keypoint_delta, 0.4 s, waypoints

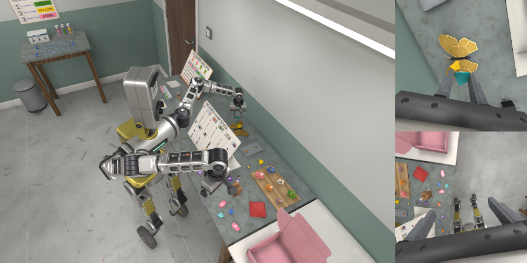R 67 830 459, 0 100 0, -68 0 -73, 110. L 290 1174 1245, 9 100 -2, -99 9 12, 31. Base. Camera 1296, 0 73 68, 100 0 0

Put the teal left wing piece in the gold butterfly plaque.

R500500500 L499580502509499505492499484 B500500500
